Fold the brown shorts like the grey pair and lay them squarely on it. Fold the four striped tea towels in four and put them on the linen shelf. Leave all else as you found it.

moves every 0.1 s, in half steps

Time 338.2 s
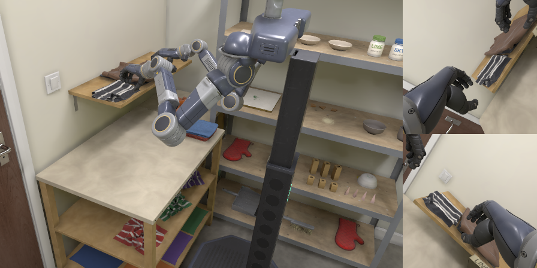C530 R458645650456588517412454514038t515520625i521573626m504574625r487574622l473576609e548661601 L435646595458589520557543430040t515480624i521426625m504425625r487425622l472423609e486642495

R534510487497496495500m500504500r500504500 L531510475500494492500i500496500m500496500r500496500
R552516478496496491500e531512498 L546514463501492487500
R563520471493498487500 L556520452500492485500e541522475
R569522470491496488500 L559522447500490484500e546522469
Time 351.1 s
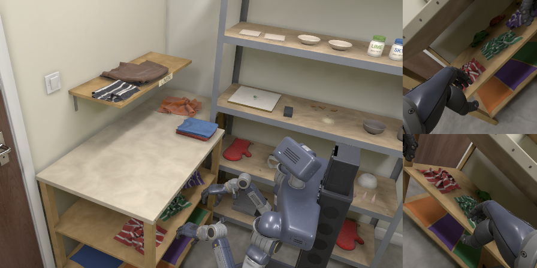C530 R535811602474596504404474513044t515517625i521577626m504577625r487577622l473579609e622824576 L509812538480597515576525440045t514483624i521423625m504423625r487423622l472421609e558808449

B502438500
B502437501
B501438501
B501441500
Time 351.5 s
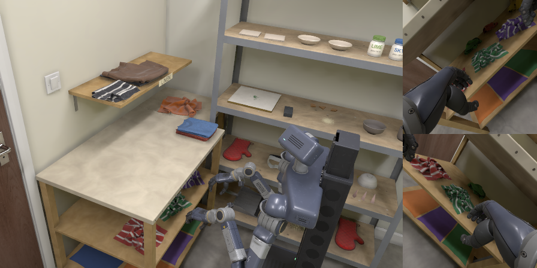C530 R545812628474596503404474513044t515517625i521577626m504577625r487577622l473579609e632824602 L519812564480597515576525440045t514483624i521423625m504423625r487423622l472421609e568808475

B501446500
B501453501
B501462501
B501473500
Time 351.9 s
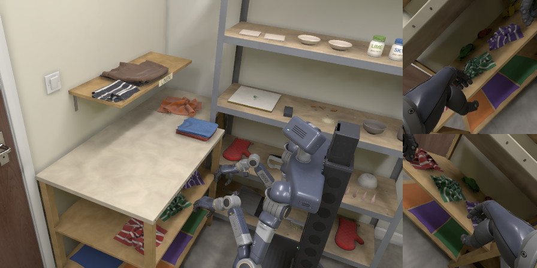C530 R553811648474596503404473513044t515517625i521577626m504577625r487577622l473579609e640824622 L527812584480597515576525440045t514483624i521423625m504423625r487423622l472421609e576808494

B500485500
hold
hold
hold
